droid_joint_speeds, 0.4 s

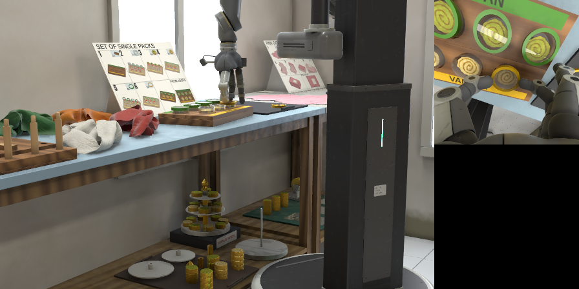R joints -62 39 -33 130 47 32 16, 388 213 59, -3 2 -100, 75 -65 -4, 49, tips 0 -39 160, 30 101 173, 0 33 160, -30 101 173. Torso joints 794. Base. Camera -1518 1248 277, 87 -45 -17, -46 -89 -1

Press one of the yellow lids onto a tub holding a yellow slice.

[0.08, 0.08, 0.09, -0.03, 0.11, -0.07, -0.06, 0.77, 0.000, 0.000, 0.000, 0.000, 0.000, 0.000, 0.000, 0.000, 0.000, 0.000, 0.000, 0.000, -0.001, 0.000, 0.000, 0.000]
